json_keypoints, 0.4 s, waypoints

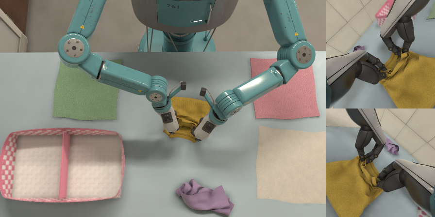R 527 -33 822, -17 13 -98, 97 21 -14, 0, tips 13 44 123, 21 54 125, 4 53 125. L 551 58 822, -20 -8 -98, -87 47 14, 0, tips 17 -43 123, 27 -53 125, 4 -51 123. Base. Camera 769 -68 2042, -23 -1 -97, -1 100 0
{"right": {"points": [547.4, -48.7, 939.1, 517.1, -35.2, 823.3, 536.5, -31.1, 820.4], "thumb": [13.4, 44.5, 122.6], "index": [21.4, 53.7, 125.0], "middle": [4.2, 53.2, 124.5]}, "left": {"points": [574.8, 67.0, 939.0, 542.1, 62.6, 823.1, 559.5, 53.2, 820.3], "thumb": [16.6, -42.8, 122.6], "index": [26.6, -53.3, 124.6], "middle": [4.4, -51.1, 123.0]}, "base": [0.0, 0.0, 0.000]}

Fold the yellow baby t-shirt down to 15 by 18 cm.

{"right": {"points": [544.5, -47.4, 939.0, 514.1, -34.0, 823.3, 533.5, -29.9, 820.4], "thumb": [18.7, 68.6, 109.6], "index": [19.5, 34.7, 115.8], "middle": [5.1, 44.8, 119.8]}, "left": {"points": [571.4, 68.3, 938.8, 538.6, 64.0, 823.1, 556.0, 54.6, 820.2], "thumb": [18.4, -67.8, 109.6], "index": [19.9, -37.2, 116.5], "middle": [4.9, -44.9, 119.9]}, "base": [2.6, -1.0, 0.000]}
